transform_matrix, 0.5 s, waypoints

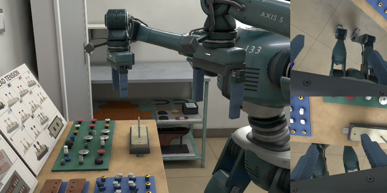R 425 -166 243, 0 0 -100, -9 -100 0, 72. L 359 211 301, 0 0 -100, 0 -100 0, 110. Base. Camera 772 729 518, -42 -86 -30, -90 44 -1
right matrix: 0.996 -0.093 0.000 0.425 -0.093 -0.996 0.002 -0.166 0.000 -0.002 -1.000 0.243; gripper: 0.072
left matrix: 1.000 0.001 -0.001 0.359 0.001 -1.000 -0.001 0.211 -0.001 0.001 -1.000 0.301; gripper: 0.110
base: 0.000 0.000 0.000

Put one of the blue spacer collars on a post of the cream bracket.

right matrix: 0.959 -0.284 0.002 0.498 -0.284 -0.959 0.006 -0.302 0.000 -0.007 -1.000 0.131; gripper: 0.030
left matrix: 1.000 0.001 -0.002 0.359 0.001 -1.000 -0.001 0.211 -0.002 0.001 -1.000 0.300
